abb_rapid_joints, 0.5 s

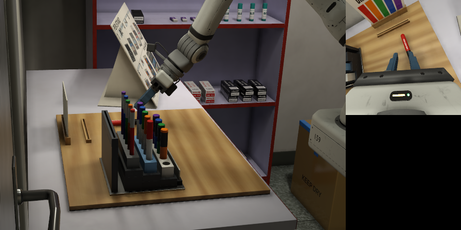R joints 50 46 107 -83 -31 -120, 544 -396 78, 67 -1 -74, -25 -95 -21, 29. Torso joints 554. Base. Camera 865 1089 630, -26 -90 -36, -97 26 4
MoveAbsJ [49.6,45.9,107.1,-83.1,-30.5,-120.0], vmax, fine, tool0;
g_MoveTo 29.4;
Set_torso [554.5];
Set_base [0.0,0.0,0.0];

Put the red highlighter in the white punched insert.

MoveAbsJ [50.1,48.5,103.3,-89.5,-29.7,-131.7], vmax, fine, tool0;
Set_base [-0.2,0.0,0.0];
